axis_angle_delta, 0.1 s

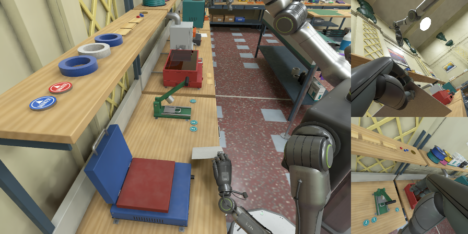R 710 11 802, 0 0 -100, 100 0 0, 114, tips 18 -13 147, 25 124 148, 5 125 149, -15 125 145, -33 123 122. L 398 219 143, 79 -56 -27, -22 16 -96, 0, tips 18 -51 145, 28 -66 149, 7 -65 149, -12 -51 67, -26 -50 61. Camera -15 853 969, 62 -49 -61, -62 -78 0

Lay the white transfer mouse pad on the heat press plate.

right position: 0.0 0.0 0.0; rotation: -0.61 0.79 0.03 0.1
left position: -0.1 6.5 2.8; rotation: -0.71 -0.69 0.13 0.5; thumb: 0.3 -2.1 -0.9; index: -0.3 1.7 -0.7; middle: -0.1 1.5 -0.9; ring: 0.0 0.0 0.0; little: 0.0 0.0 0.0
